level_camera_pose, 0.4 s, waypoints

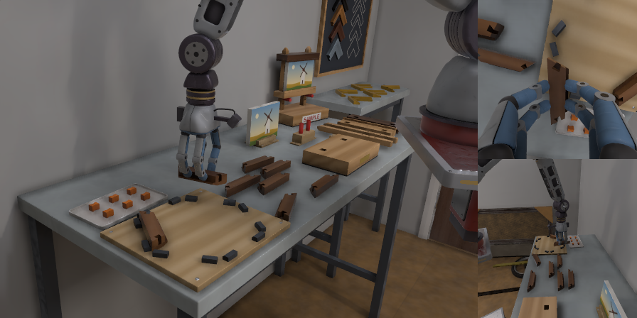R -69 350 868, 0 100 0, -37 0 -93, 20, tips 18 -18 146, 18 18 146, -18 18 146, -18 -18 146. Base. Camera 1252, 2 35 94, 100 -5 0
R483588467500600500463500407020t500500500i500500500m500500500r500500500 B500500500

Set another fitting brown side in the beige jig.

R489591458501600500486500401006t500512495i500481492m500481492r500518493
